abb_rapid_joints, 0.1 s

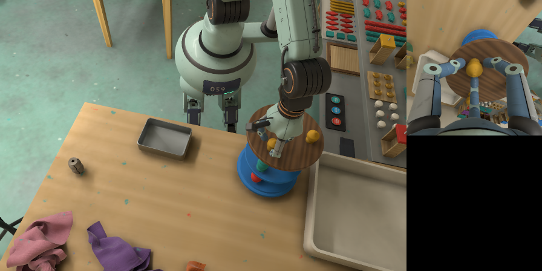R joints -6 15 102 0 56 -155, 460 53 280, 1 2 -100, -95 32 0, 39, tips 0 -28 147, 24 14 146, -24 14 146. Torso joints 291. Base. Camera 828 -226 962, -51 12 -85, 13 99 6
MoveAbsJ [-6.1,14.7,102.2,0.2,55.7,-155.4], vmax, fine, tool0;
g_MoveTo 39.4;
Set_thumb [0.0,-27.8,146.6];
Set_index [24.0,13.5,146.5];
Set_middle [-23.8,14.3,146.3];
Set_torso [290.7];
Set_base [0.0,0.0,0.0];

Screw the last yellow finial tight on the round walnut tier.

g_MoveTo 30.5;
Set_thumb [0.0,-22.8,146.6];
Set_index [20.0,11.5,146.5];
Set_middle [-20.8,11.3,146.3];
